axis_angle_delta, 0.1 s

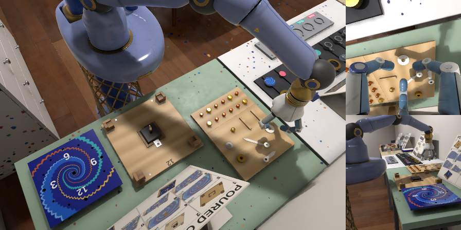R 617 304 55, -1 -1 -100, 74 -67 0, 42, tips 0 -29 132, 25 15 132, -25 15 132. Base. Camera 717 -179 715, -41 29 -86, 56 83 1

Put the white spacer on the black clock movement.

position: 0.3 0.2 -1.6; rotation: 0.09 -0.10 -0.99 4.2; gripper: 4.2; thumb: 0.0 0.0 0.0; index: 0.0 0.0 0.0; middle: 0.0 0.0 0.0
base: 0.0 0.0 0.0
